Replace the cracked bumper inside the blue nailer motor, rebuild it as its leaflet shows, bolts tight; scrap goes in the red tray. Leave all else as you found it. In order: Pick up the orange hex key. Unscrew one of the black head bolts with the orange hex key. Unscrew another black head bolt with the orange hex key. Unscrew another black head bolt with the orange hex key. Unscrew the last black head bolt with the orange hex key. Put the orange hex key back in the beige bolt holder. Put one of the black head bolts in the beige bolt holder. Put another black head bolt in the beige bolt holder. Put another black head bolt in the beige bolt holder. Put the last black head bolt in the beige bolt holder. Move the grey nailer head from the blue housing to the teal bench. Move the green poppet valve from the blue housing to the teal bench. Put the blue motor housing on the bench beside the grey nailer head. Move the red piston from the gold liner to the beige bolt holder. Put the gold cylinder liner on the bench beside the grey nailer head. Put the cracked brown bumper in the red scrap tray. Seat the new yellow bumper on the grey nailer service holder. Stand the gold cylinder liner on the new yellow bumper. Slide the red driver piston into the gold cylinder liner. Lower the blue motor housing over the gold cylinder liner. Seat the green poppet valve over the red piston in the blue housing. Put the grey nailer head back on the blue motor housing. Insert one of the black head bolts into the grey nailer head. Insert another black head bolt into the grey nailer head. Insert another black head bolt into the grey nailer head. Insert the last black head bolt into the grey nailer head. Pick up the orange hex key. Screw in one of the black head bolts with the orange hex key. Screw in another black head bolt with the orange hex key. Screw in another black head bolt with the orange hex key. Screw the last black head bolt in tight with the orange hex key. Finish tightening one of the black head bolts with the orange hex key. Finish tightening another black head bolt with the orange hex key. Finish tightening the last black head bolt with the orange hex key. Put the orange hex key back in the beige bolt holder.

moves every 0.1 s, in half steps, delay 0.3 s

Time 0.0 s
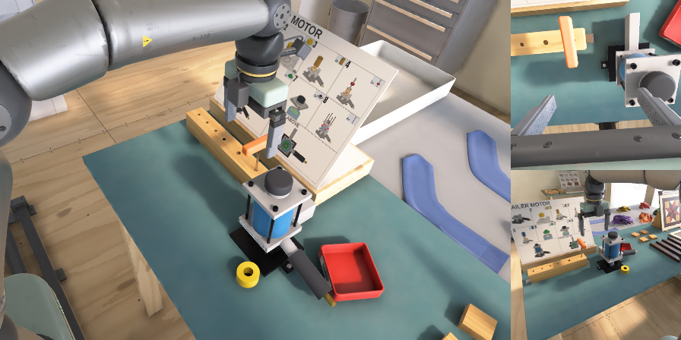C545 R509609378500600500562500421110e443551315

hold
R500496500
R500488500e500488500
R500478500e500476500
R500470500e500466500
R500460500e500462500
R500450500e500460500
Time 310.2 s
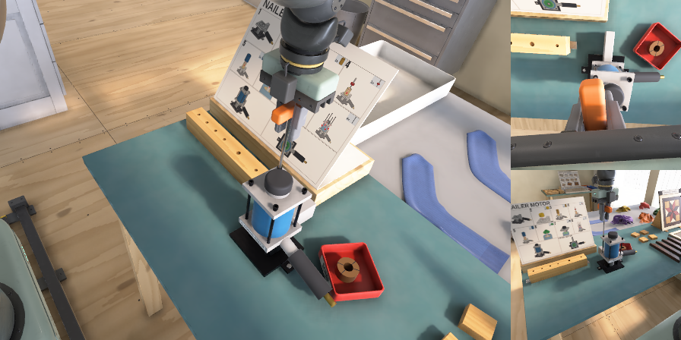C545 R524599369500600500564500423019e465508308

R500508502498620500500
R500508502500618500500
R500508500500618500500
R500508500500618500500
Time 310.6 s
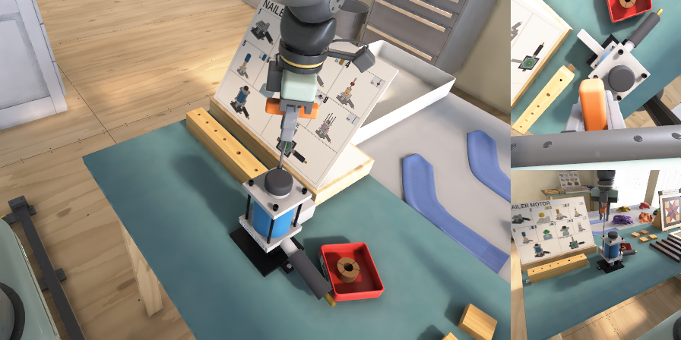C545 R524599369500600500481500402019e462507312

R500508502500618500500
R500508502500618500500
R500508502500618500500
R500508502500618500500e492502514
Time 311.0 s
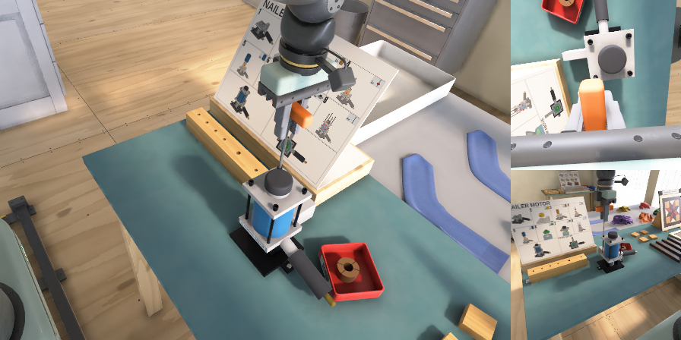C545 R524599369500600500412500452019e459506317

R502508500500618500500
R502506500500612500500
R500500500500570500500
R500494500500518500500
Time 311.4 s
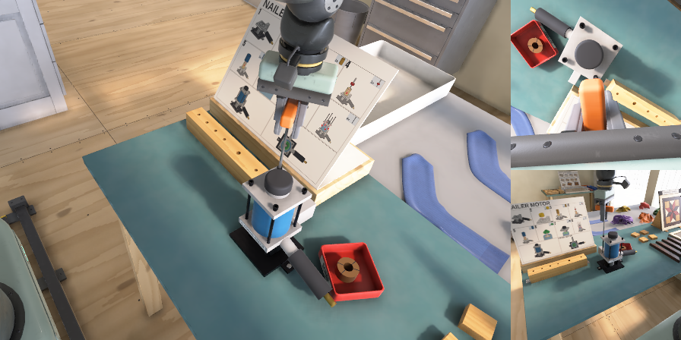C545 R524599370500600500407500537019e456506321

R500492500502458500500
R500494500500412500500
R498500500500392500500
R498500500500388500500
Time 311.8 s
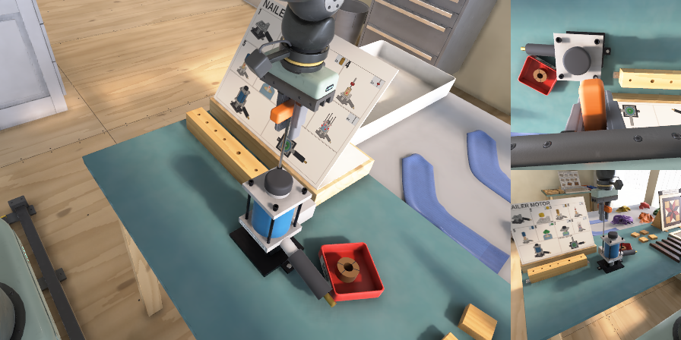C545 R524598370500600500426500567019e454507323

R498500500500388500500
R500500500500388500500
R500502500500388502500e517500478
R500500498500388502500
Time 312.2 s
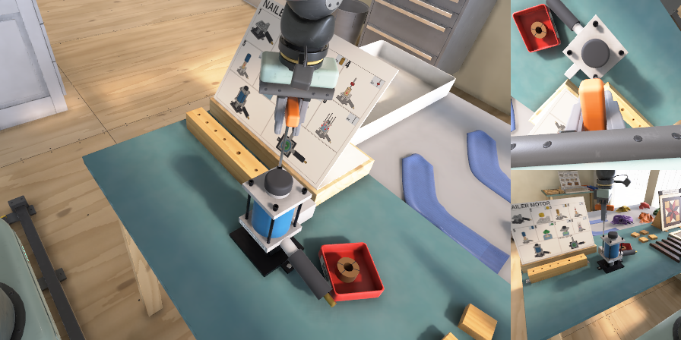C545 R524598370500600500400500493019e456506320

R500500498502390500500
R500500500502388500500
R500500498500388500500
R500500498500388500500
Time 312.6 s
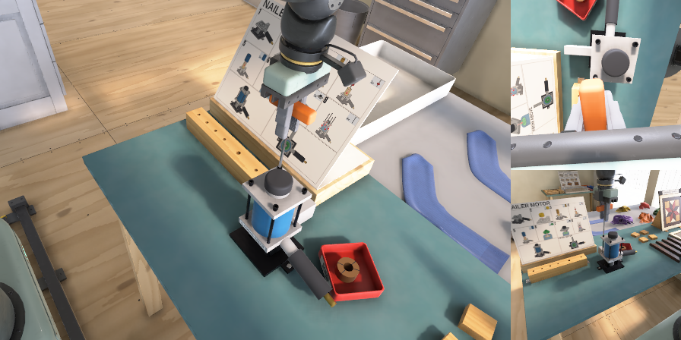C545 R524598369500600500440500420019e459506315

R500500500500388500500
R502500500500388500500e517508480
R502502500500388500500
R502500498500388500500
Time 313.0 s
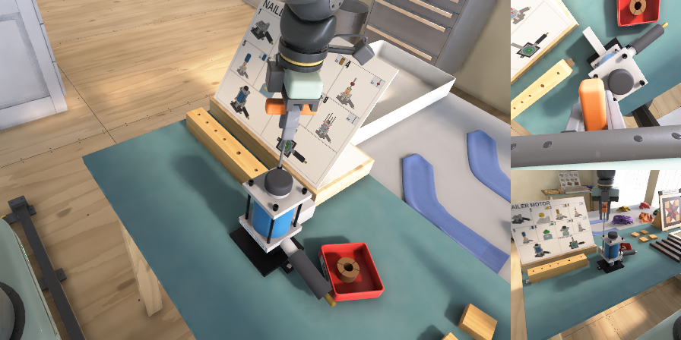C545 R524598369500600500520500402019e462507312

R500500500500388500500
R500500500500388500500
R500500500500388500500e521510475
R502500500500388500500
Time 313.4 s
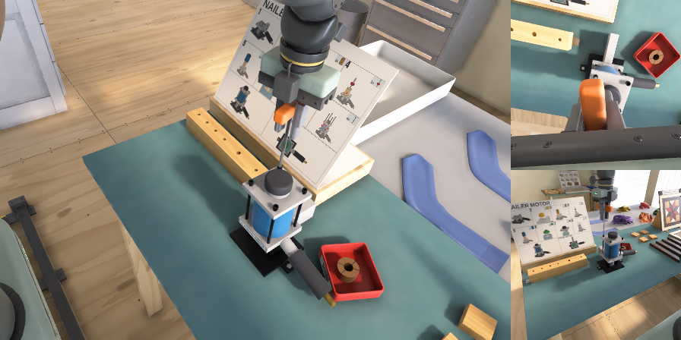C545 R524598369500600500587500451019e465508308

R502500500500388500500
R500500502500390500500
R500500502500388500500
R500502502500388500500e527518473
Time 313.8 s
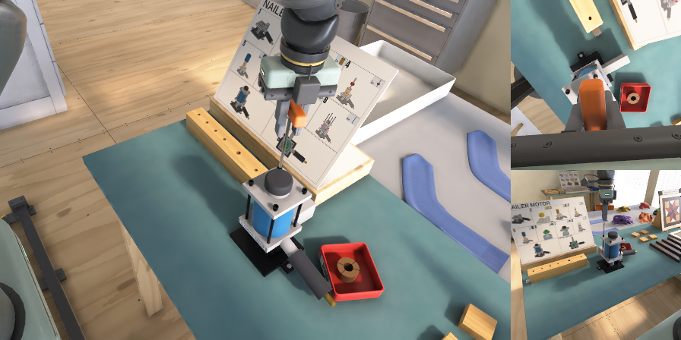C545 R524598369500600500594500533019e470510303

R500502502502388500500
R500502500500396500500
R500506500500436500500
R500508502500478500500
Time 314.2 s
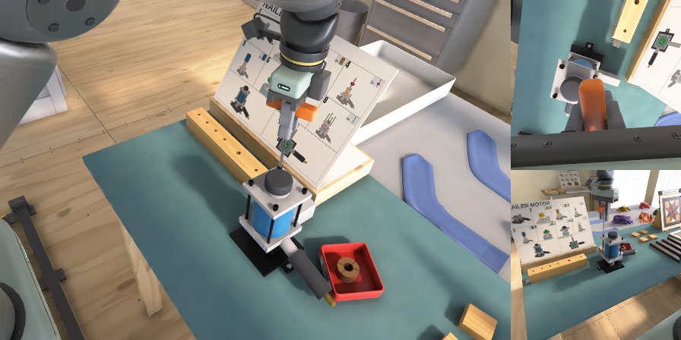C545 R524598370500600500538500593019e475513298

R500508500
hold
hold
R500502500500548500500
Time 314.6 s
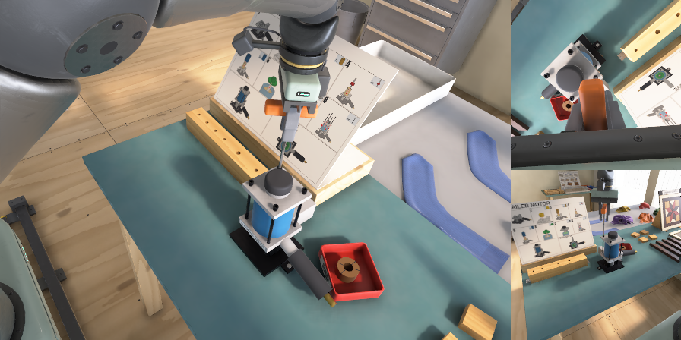C545 R524599369500600500499500600019e479516295

R502502500500596500500
R500502500500612500500
R500502498500612500500
R500502498500612500500e480486519
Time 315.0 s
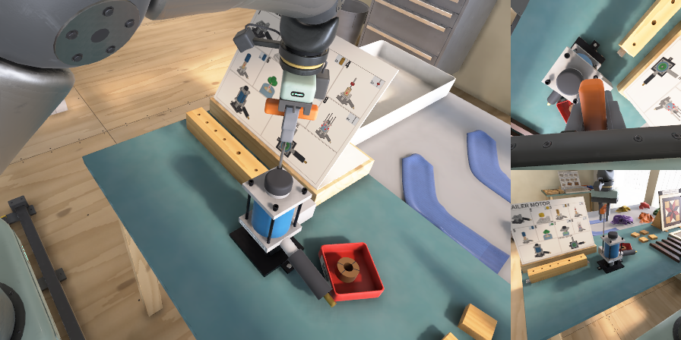C545 R524599369500600500523500597019e478515296

R500502500500612500500
R500502500500612500500
R500502500498612500500
R500502500498612500500
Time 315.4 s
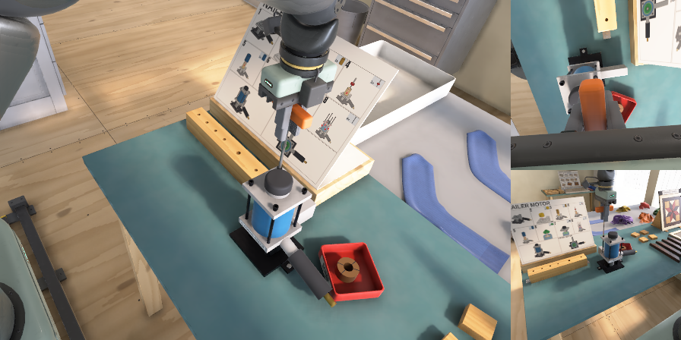C545 R524599369500600500588500547019e472512301

R500502500500612500500
R500502500500612498500
R500502500500612500500
R500502500500612500500e488496514
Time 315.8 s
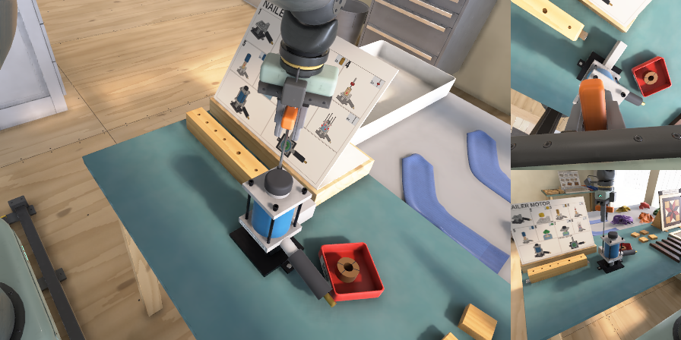C545 R524599369500600500593500464019e467509306

R500502500500610500500
R500502500498612500500
R500502502498612500500
R500502502498612500500
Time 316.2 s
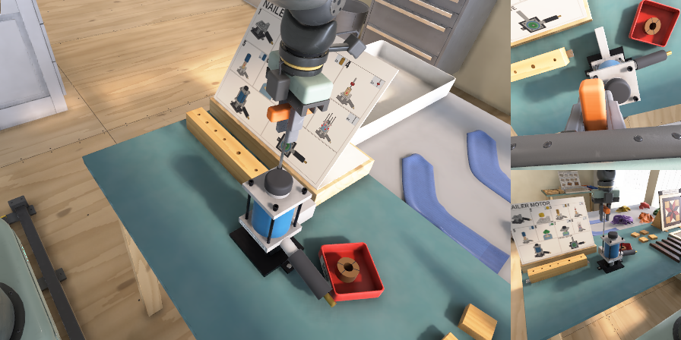C545 R524599369500600500535500406019e464508310

R500502500500612498500
R500502500500612498500
R500502500500612500500
R500502502500612500500
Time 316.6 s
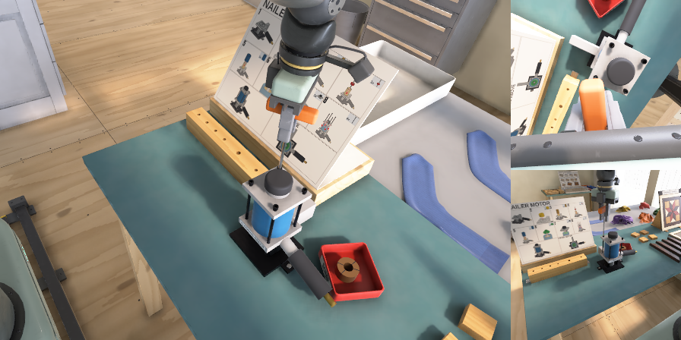C545 R524600369499600500452500412019e460507315

R500502502500612500500e492502512
R500502502500612500500
R502502500500612500500
R502502500500612500500
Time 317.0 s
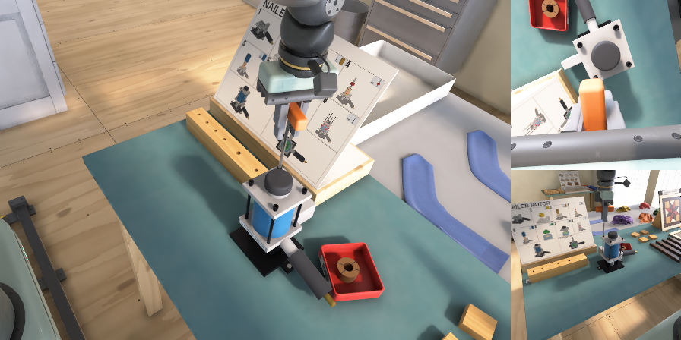C545 R524600369500600500402500478019e457506319

R502502500500604500500
R500494502500564500500
R500488502500514500500
R500488500500454500500
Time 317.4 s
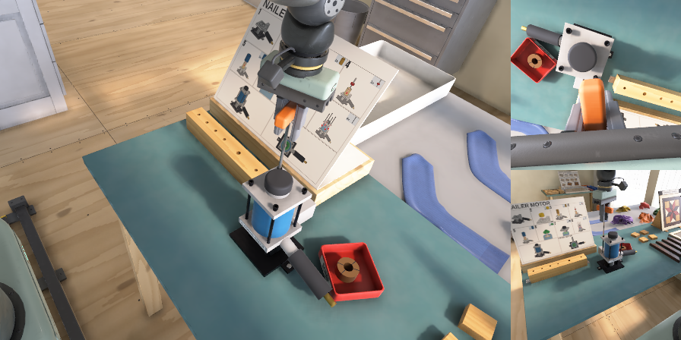C545 R524600369500600501419499558019e455507322

R498496500500406500500
R498500500500388500500
R498500500500384500500
R498500498500384500500e515498478
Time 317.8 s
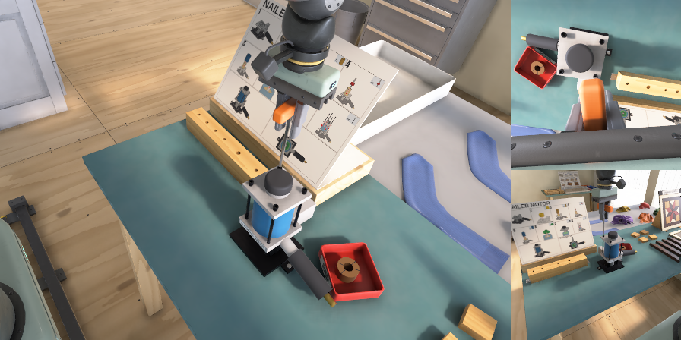C545 R524598370500600500415500553019e454506323

R500500498500384500500
R500500498500384500500
R498502500500384502500
R500500500500384502500
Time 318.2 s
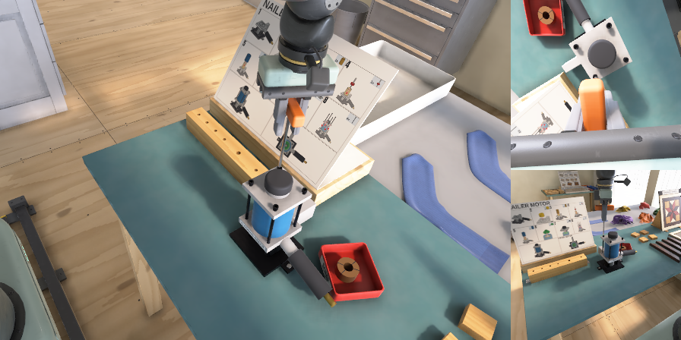C545 R524598369500600500405500468019e456506319

R502500498500384500500
R500500498500384500500
R500500500500384500500e517504478
R502500500500382500500
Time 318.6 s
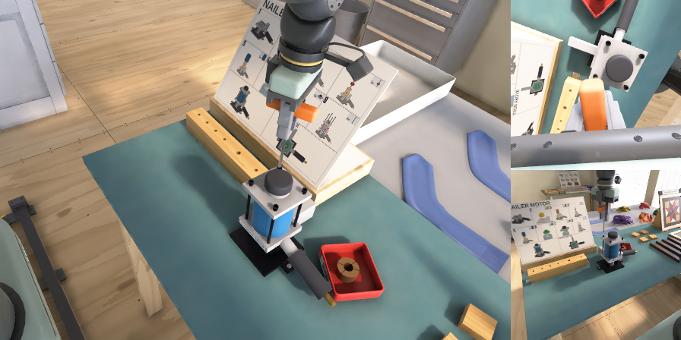C545 R524598369500600500464500407019e459506315

R502500498500384500500
R500500500500384500500
R500500500500384500500
R502500500500384502500
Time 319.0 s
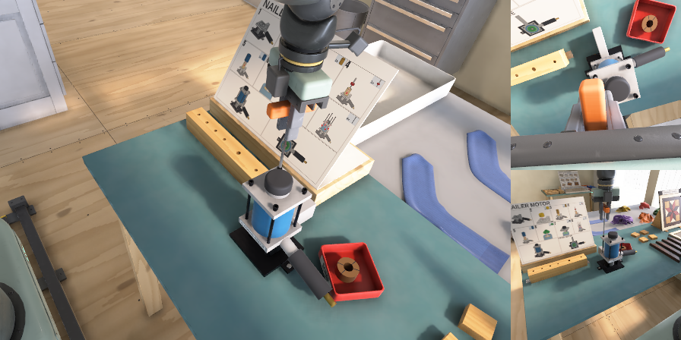C545 R524598369500600500550500413019e463507311

R502502500500384500500e523512475
R502502502500384500500
R500500500500384500500
R500500502500384500500
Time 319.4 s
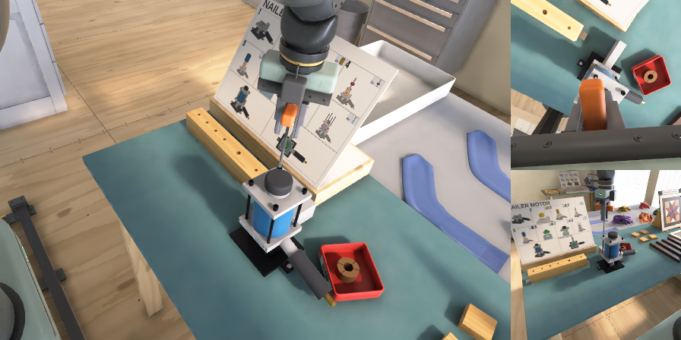C545 R524598369500600500599500484019e466508307

R500500500500382500500
R500500500500382500500
R500502502500392500500e527518473
R500506502500434500500
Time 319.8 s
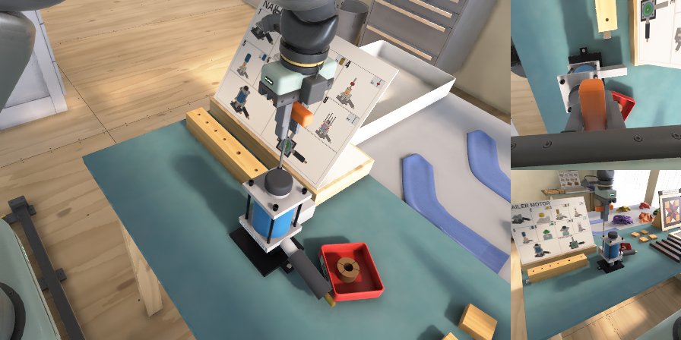C545 R524598369500600500575500566019e471511302

R500510500
R500508500500496500500
R500502500
hold
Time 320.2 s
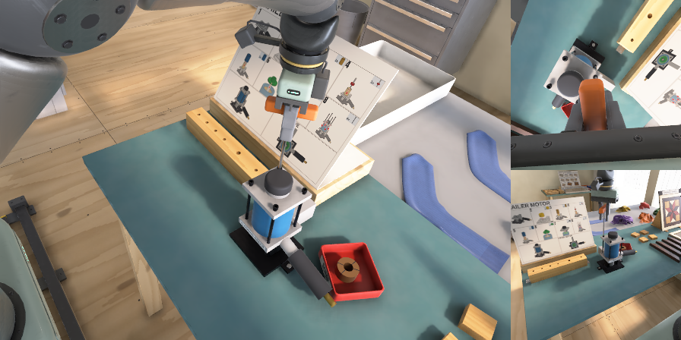C545 R524599369500600500522500598019e476514297

hold
R500502500500550500500
R502502498500600500500
R500502498500616500500
R500502498500616500500
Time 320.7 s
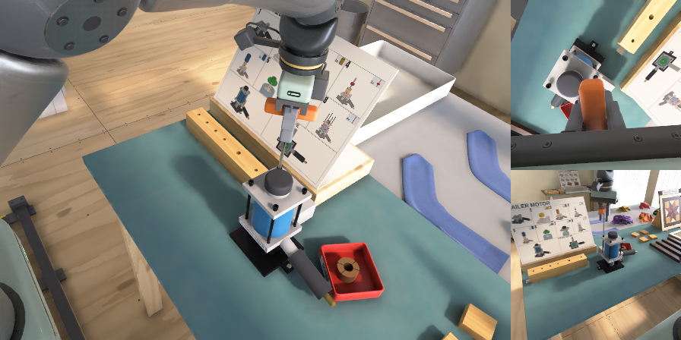C545 R524600369500600500521500598019e477515297

R500502500500616500500
R500502500498616500500
R500502500498616500500e483492520
R500502500500616500500
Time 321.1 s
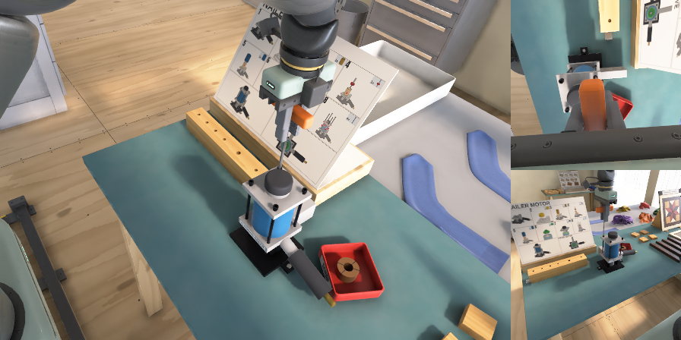C545 R524600369500600500585500552019e471511302

R500502500500616500500
R498502500500618500500
R498502500498616498500
R500502500500616500500
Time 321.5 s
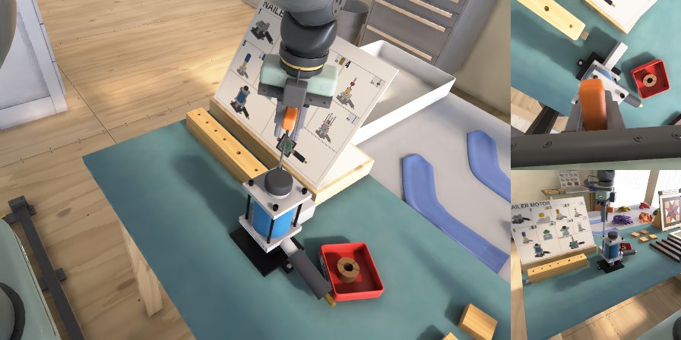C545 R524600369500600500595500468019e467509307

R500502500500616500500
R500502502500618500500
R500502502498616500500e490498516
R500502502500616500500
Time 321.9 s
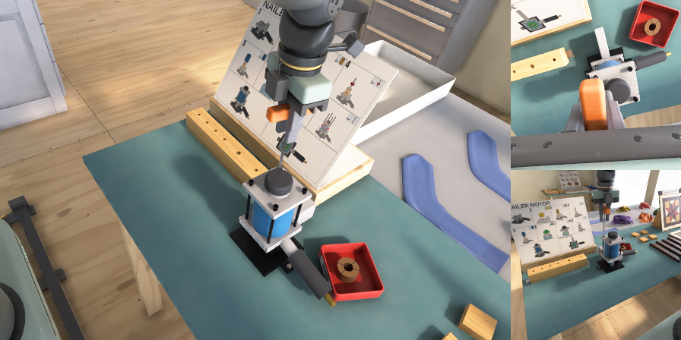C545 R524600369500600500535500406019e462507312

R500502500500618500500
R500502500500616500500
R500502502500616500500
R500502502500616500500
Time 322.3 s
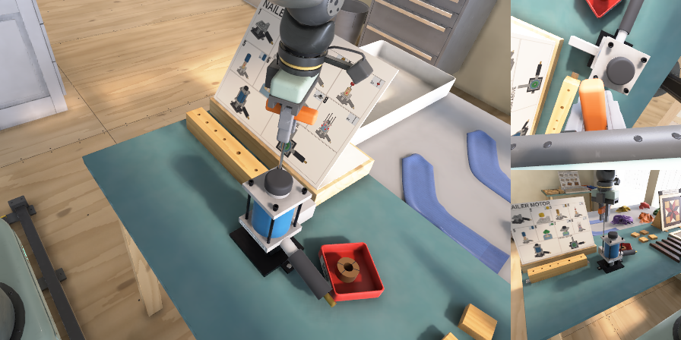C545 R524600369500600500449500414019e460507316

R502502502500616500500
R502502500500616500500
R502502500500616500500e492502514
R500500500500608500500
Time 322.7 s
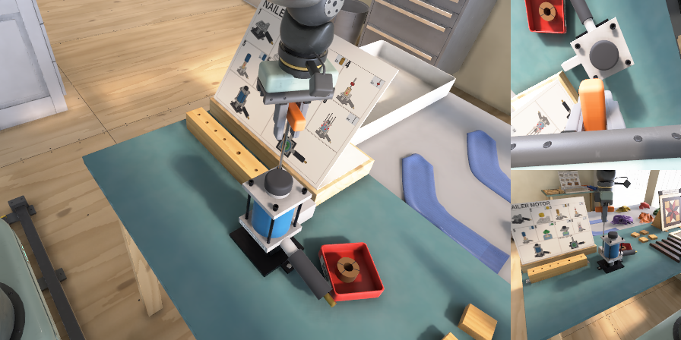C545 R524600369500600500401500485019e456506320

R500494500500568500500
R500488502500516500500
R500490502500456500500
R498496500500410500500
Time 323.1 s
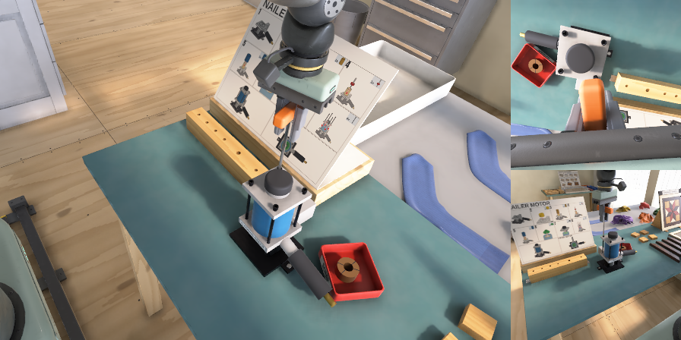C545 R524600369500600501424499565019e454507323

R498500498500392500500
R498500498500388500500
R500500500500388500500
R500500500500388500500
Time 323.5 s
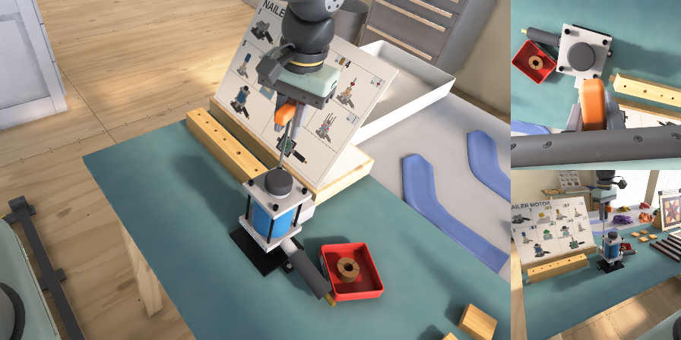C545 R524598370500600500410500544019e454506322

R500500500500388500500e515500478
R500500498500388500500
R500500498500388500500
R498500500500388500500
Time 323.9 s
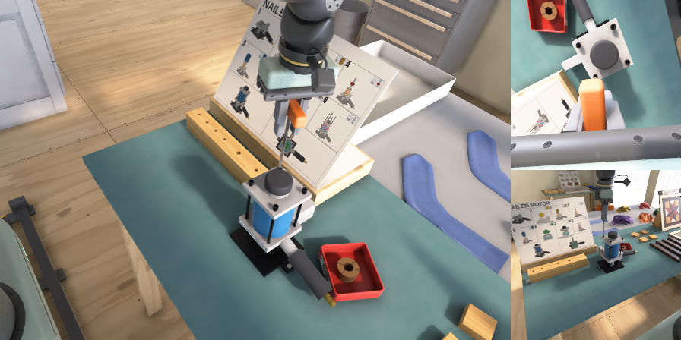C545 R524598370500600500408500462019e457506319

R500500500500388500500
R502500498500388502500
R502500498500388500500
R500502500500388500500
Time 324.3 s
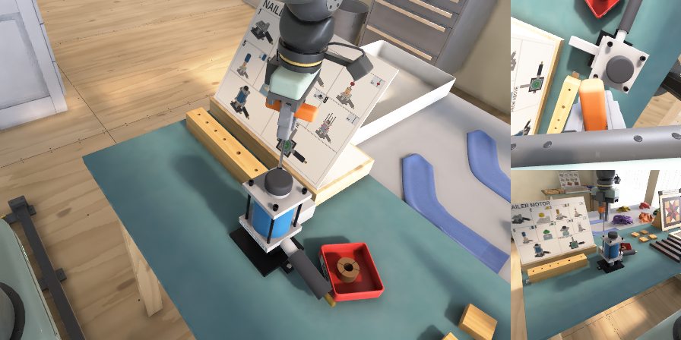C545 R524598369500600500468500405019e459506315

R500502500500388500500e519506477
R502500500500388500500
R502498498500390500500
R500500502500388500500
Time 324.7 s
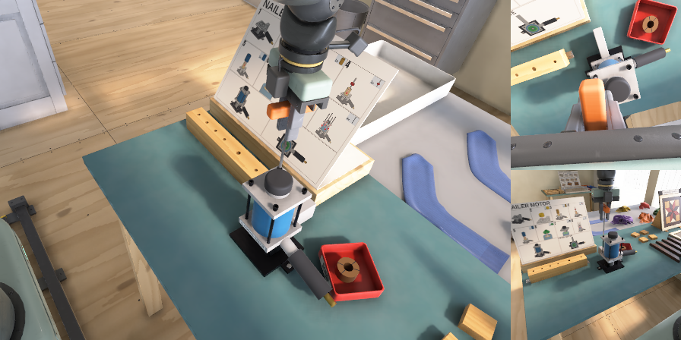C545 R524598369500600500550500414019e462507311

R500502502500388500500
R502502500500396500500
R500504500500436500500
R500510500500478500500
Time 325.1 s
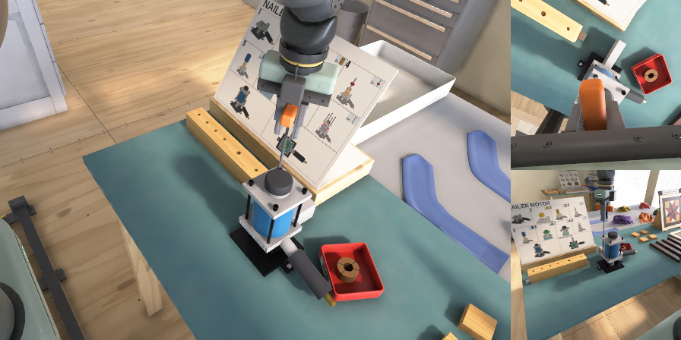C545 R524599369500600500598500481019e467508307

hold
hold
R500502500500544500500
R500502500500590500500e488496512
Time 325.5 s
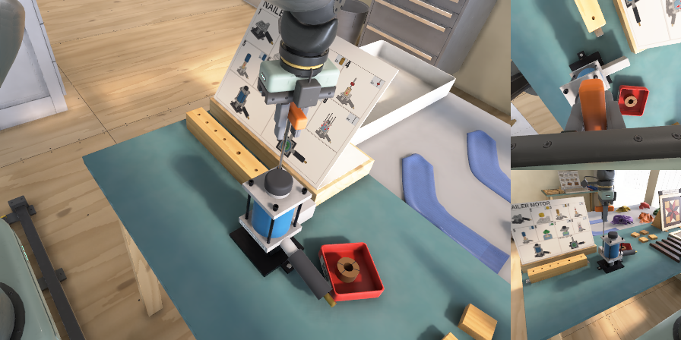C545 R524600369500600500595500530019e469510304

R500502500500606500500
R500502500500604500500
R500502500500606500500
R500502500500606500500
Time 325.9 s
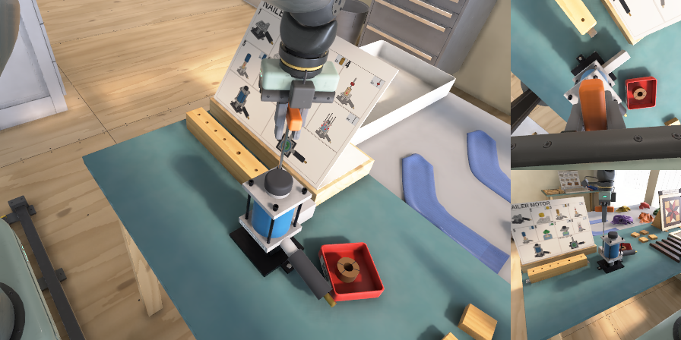C545 R524600369500600500600500498019e468509306

R500502500500606500500
R500502500500606500500
R498502500500606500500
R498502502500606500500
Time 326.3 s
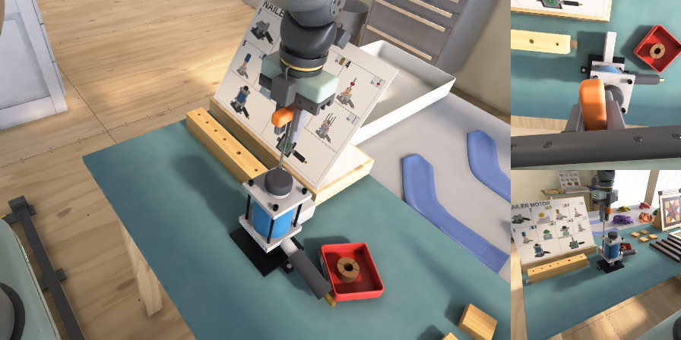C545 R524600369500600500568500427019e464508310

R500502502498606500500
R500502502498606500500e492500514
R500502500500606500500
R500502500502604500500
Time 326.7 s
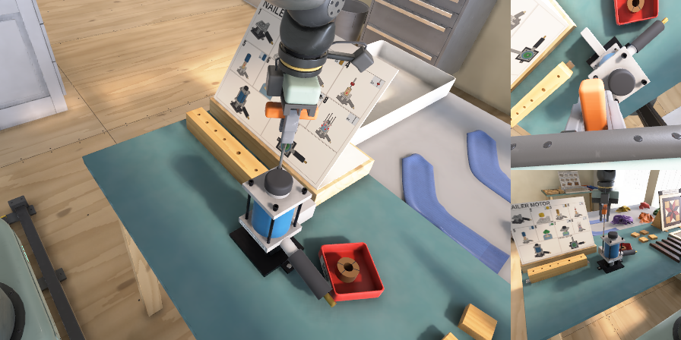C545 R524600369500600501494501400019e460507314

R500502502500606500500
R500502502498606500500
R500502502500604500500
R500502500500596500500
